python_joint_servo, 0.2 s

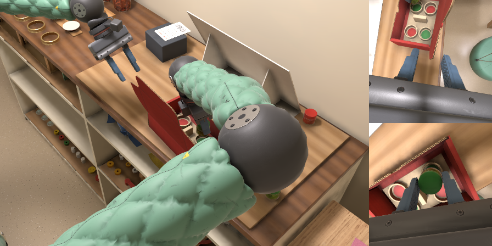R joints 118 9 -122 100 -82 61 96, 755 128 99, 25 -5 -97, -18 -98 0, 40. L joints 104 80 -95 128 -71 60 -41, 620 319 207, 25 -55 -80, -97 -14 -21, 40. Torso joints 612. Base. Camera 306 -531 939, 35 59 -72, 87 -50 1
right.servo_j([2.053, 0.149, -2.131, 1.742, -1.424, 1.065, 1.667])
right.gripper.move(0.040)
left.servo_j([1.807, 1.400, -1.656, 2.226, -1.244, 1.046, -0.719])
left.gripper.move(0.040)
torso.move(0.612)
base.move(0.000, 0.000, 0.000)

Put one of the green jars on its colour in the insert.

right.servo_j([2.029, 0.143, -2.147, 1.742, -1.454, 1.046, 1.686])
right.gripper.move(0.036)
left.servo_j([1.808, 1.401, -1.656, 2.227, -1.244, 1.046, -0.719])
